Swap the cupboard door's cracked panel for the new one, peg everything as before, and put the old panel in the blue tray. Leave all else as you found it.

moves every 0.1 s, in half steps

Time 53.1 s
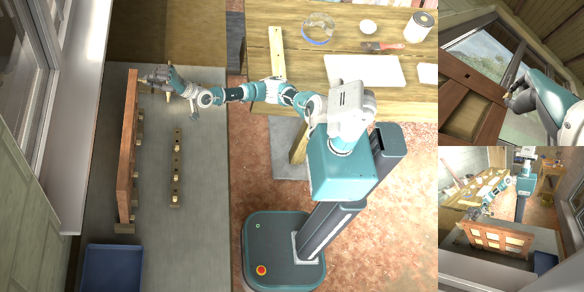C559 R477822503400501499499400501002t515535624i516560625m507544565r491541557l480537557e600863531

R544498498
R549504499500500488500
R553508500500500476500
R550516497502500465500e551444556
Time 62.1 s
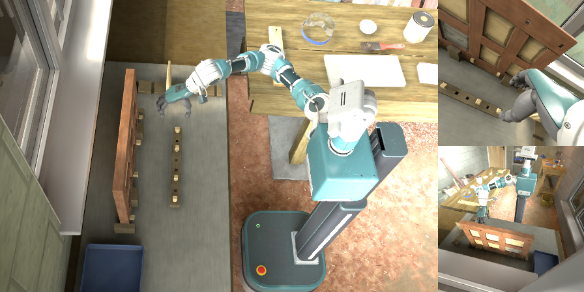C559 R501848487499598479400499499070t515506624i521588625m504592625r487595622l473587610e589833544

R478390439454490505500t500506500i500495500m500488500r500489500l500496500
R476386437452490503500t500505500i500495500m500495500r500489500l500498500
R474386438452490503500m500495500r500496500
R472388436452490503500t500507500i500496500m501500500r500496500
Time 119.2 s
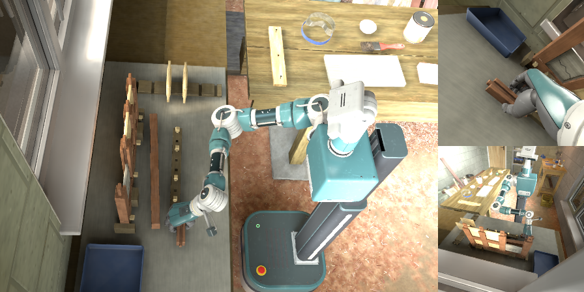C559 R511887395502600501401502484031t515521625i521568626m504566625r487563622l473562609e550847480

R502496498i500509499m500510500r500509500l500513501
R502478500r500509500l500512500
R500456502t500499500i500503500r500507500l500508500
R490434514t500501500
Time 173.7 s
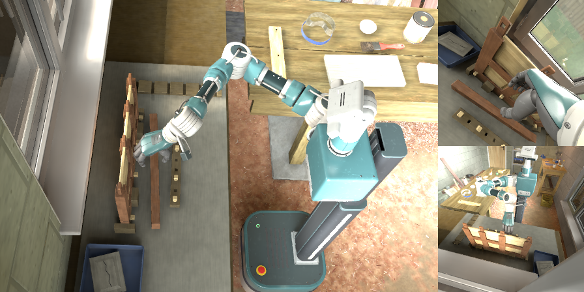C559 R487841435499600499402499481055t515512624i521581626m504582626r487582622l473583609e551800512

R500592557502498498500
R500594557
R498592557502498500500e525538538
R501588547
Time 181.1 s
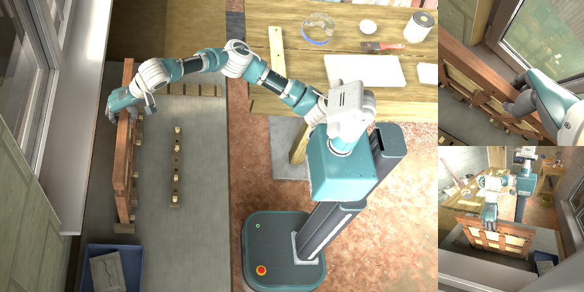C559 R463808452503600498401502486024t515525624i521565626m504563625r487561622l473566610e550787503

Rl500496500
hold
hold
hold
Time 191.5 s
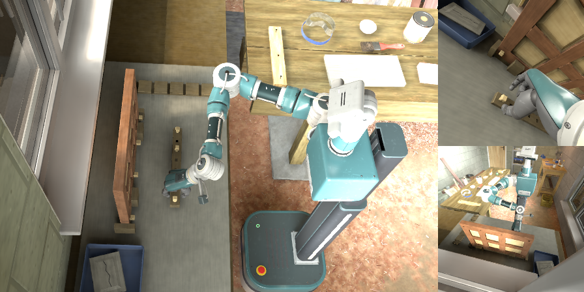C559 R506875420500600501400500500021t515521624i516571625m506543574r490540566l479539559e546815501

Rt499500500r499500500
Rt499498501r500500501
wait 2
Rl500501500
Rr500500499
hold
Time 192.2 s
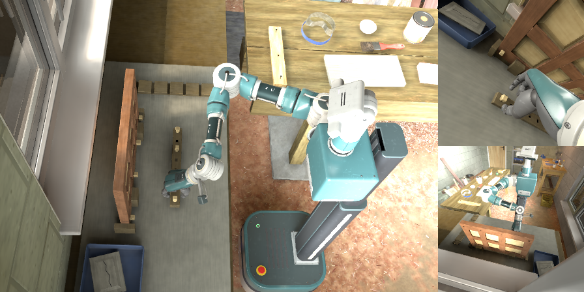C559 R506876420501600500400501500025t515519625i516574625m506544574r490540566l478539560e546815501

hold
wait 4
R502510500t500506499i499496500
R502520500t500507499e500506500
R500524500i500495500e500508498
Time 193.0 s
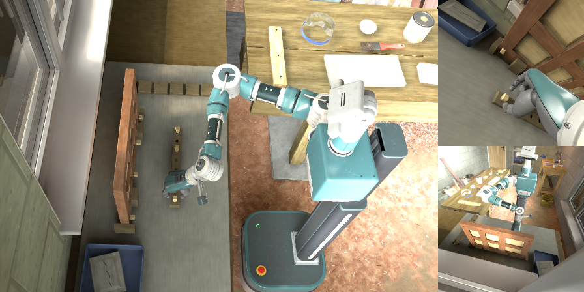C559 R506879421501600501400501499018t515525624i515571625m506544574r490540566l478539560e546816501

R500518498t500504500i500495500e500508498
R502514498t500503500i500495500
R504510497t500503500i500495500
Rt500503500i500495500
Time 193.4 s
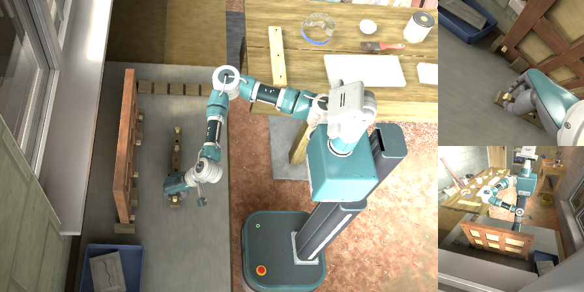C559 R505881421501600501400501500012t515528624i515565626m506544574r490540566l478539560e546817501

Rt500503500i500495500
Rt500503500i500494500
Rt500503500i500494500
R502500500t500504500i501494500
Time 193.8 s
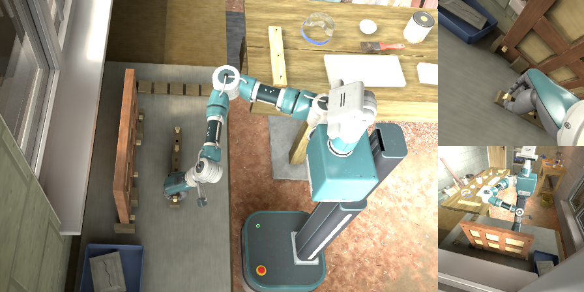C559 R505881420501600500400501500006t515531624i515560626m506544574r490540566l478539560e546817501

Rt500501500i500498499
Rt501511497i502489496m500500499r500500499l501500499
Rt502521492i504479491m500500497r500500497l501500497
Rt503528488i505474487
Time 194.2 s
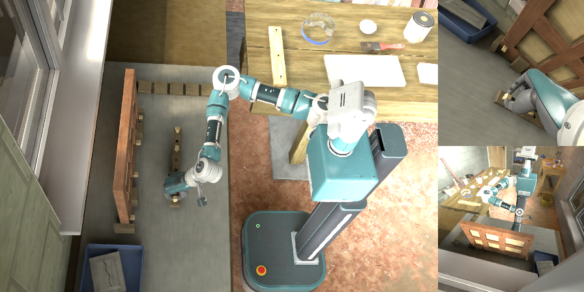C559 R505881421501600500400501500003t515533624i518558626m506544572r490540564l479539558e546817501

Rt503526489i504474487m500500497r500500497l501500497
Rt504526490i503472487m500500497r500500497l500500498
Rm500500497l500500498
Rt505526489i505473487r500500498l502498501
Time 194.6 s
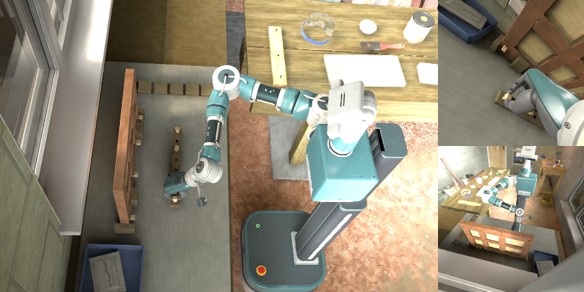C559 R505881421501600500400501500003t514533624i516557625m506544569r490540561l479539555e546817501

hold
hold
Rl501498502
Rt504526489
Rl501499502
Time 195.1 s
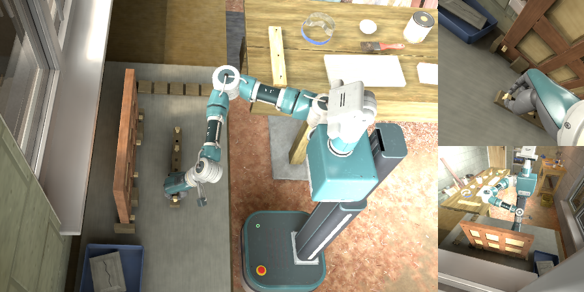C559 R505881421501600500400501500003t515533624i516558625m506544568r490540561l481536558e546817501

hold
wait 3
R504482497
R504464497500500502500
R504452497500500510500
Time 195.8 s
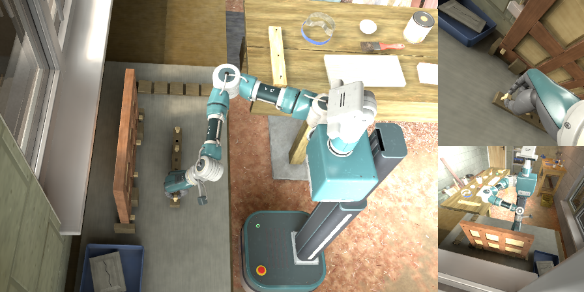C559 R505877421499600501400499500003t515533624i516557625m506544568r490540560l481536558e546816501

R504448499500500520500
R505438495500500535500e500474502
R504428491501500547500e498470498
R496428480500498553500e493478485
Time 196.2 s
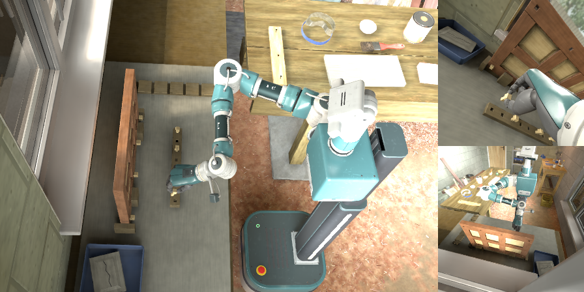C559 R505863420472596500404472499003t515533624i516557625m506544568r490540560l481536558e546810502

R489438474500500553500e489492474
R484438466500500555500
R484442466500500555500
R484442466498500555500e488490456
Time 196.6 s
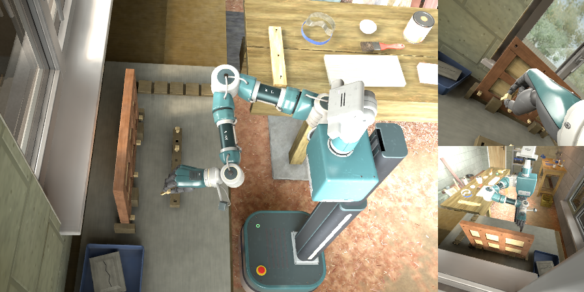C559 R499849413437577500423437499003t515533624i516557625m506544568r490540560l481536558e544809495

R482442467498500555500
R482442467500500555500
R480444467500500555500e491496453
R480444467498500555500e492498457
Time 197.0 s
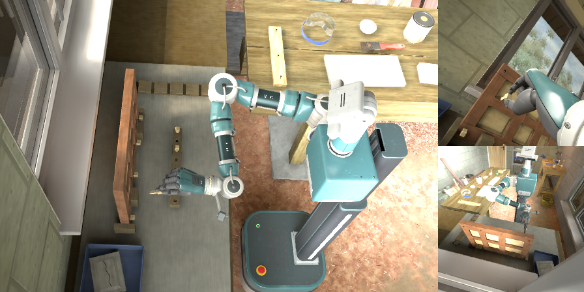C559 R494837407414551500449414499003t515533624i516557625m506544568r490540560l481536558e541807485

R478444468498498555500e494520467
R470450471499498551500
R461460479499500547500
R461468485499500539500
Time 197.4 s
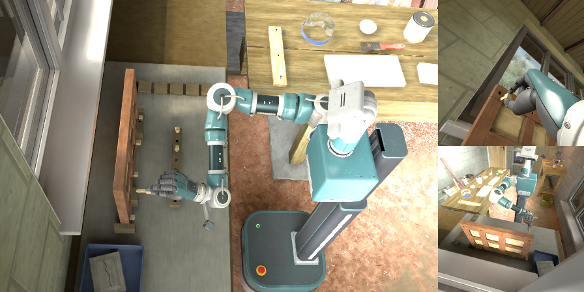C559 R486824401401511499489401500003t515533624i516557625m506544568r490540560l481536558e540809478

R464482492499500527500
R475490497501500516500e506570519
R486494499500500510500e506574523
Re504536511
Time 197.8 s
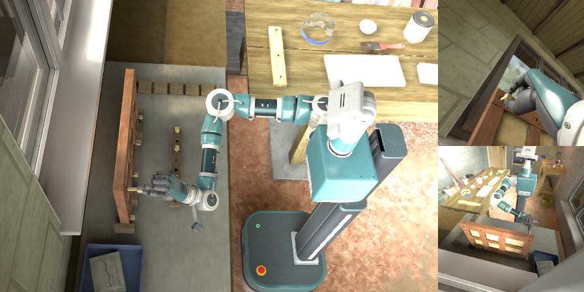C559 R481822401400500499500400500003t515533624i516557625m506544568r490540560l481536558e541819479

hold
hold
R502500498
hold
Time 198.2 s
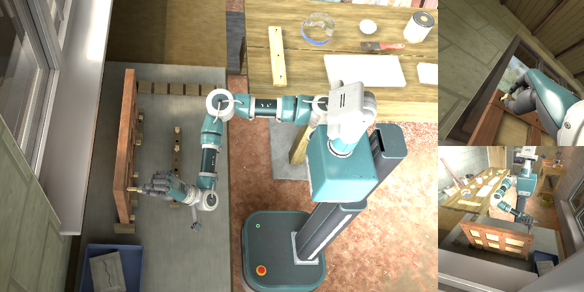C559 R481822401400500499500400500003t515533624i516557625m506544568r490540560l481536558e541820479

hold
hold
R504498497496500501500e502510500
R502498498492500501500e504524497
R500498498490500502500e504526497
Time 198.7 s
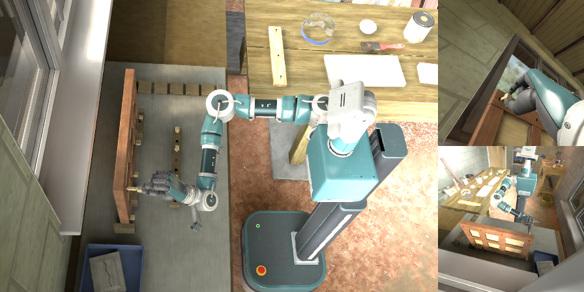C559 R480822401400500499500400503003t515533624i516557625m506544568r490540560l481536558e541822479

R498500498492500501500e503524495
R495498497e503518495
R491500498498500500500e501506496
R483498497
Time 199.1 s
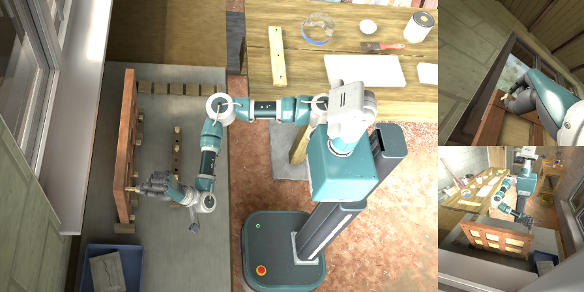C559 R479822401400499499501400507003t515533624i516557625m506544568r490540560l481536558e542825478

R475498499
R471498497500500498500
R471498497
R464500501
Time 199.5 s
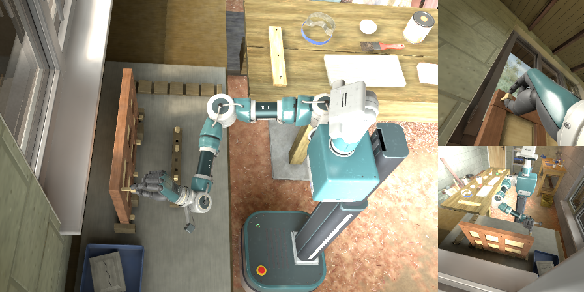C559 R474821400400500499500400508003t514533624i516557625m506544568r490540560l481536558e542825477

R464502501502500498500
R479500498
R491496498l500498502
R497498496
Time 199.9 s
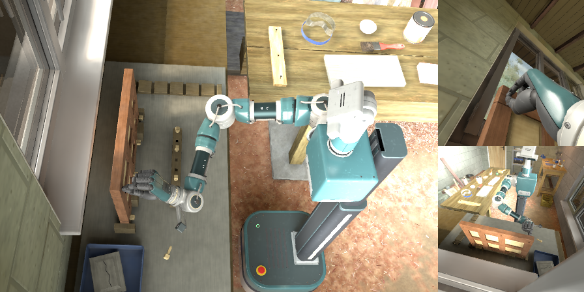C559 R468822401400501499499400507000t515540622i517549622m506544568r490540560l480536559e542825476

hold
hold
hold
hold
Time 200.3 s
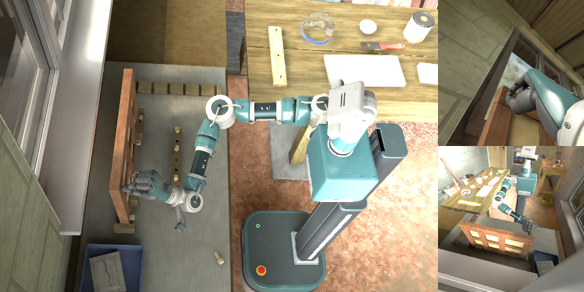C559 R468822401400501499499400507000t515541621i517549623m506544568r490540560l480534560e542825476

hold
R522502496t502511496i502489495m500499506r500500504l499504500
R546504494t500487503i498517503l500503500
R573510488505498493500t500480503i498523503m500500505e503506514
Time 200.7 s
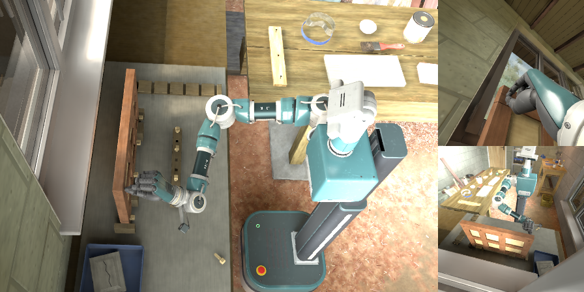C559 R472822400400501499499400507000t515539622i517551623m506543573r490540563l479537560e542826477

R588520482512496486500t500477503i498524503r500500502l500502500e501500518
R591530475520492474500t500487501i499515501r500500502e501498516
R584538468526490465500e501496514
R577540465529488460500e499490506
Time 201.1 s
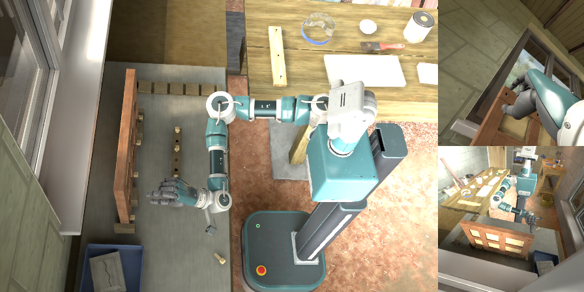C559 R490829395402519495481402494026t515519625i515576626m506544574r490540566l479539560e542825480

R575542464531488460500e498490498
R574540462531488460500e498494488
R574540462531488460500e497494482
R574542462529488460500t500501500i500499500e497494472
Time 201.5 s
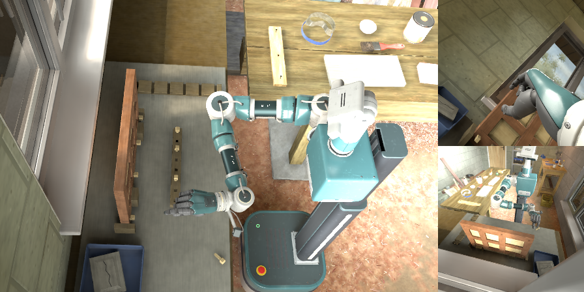C559 R506839388413549495455416470027t515518625i515576626m506544574r490540566l479539560e542824478

R572542462529488460500
R572542462531488458500
R572544462531488458500
R574544462529488460500e501502451
